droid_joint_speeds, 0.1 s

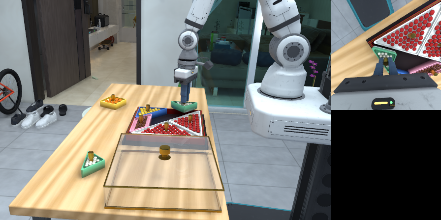R joints -3 23 138 0 19 21, 406 16 88, 0 0 -100, 32 95 0, 14. Torso joints 507. Camera 313 1089 460, 14 -92 -36, -99 -17 3

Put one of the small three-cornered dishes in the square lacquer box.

[0.01, 0.17, -0.01, 0.00, -0.16, -0.01, 1.00, 0.000]
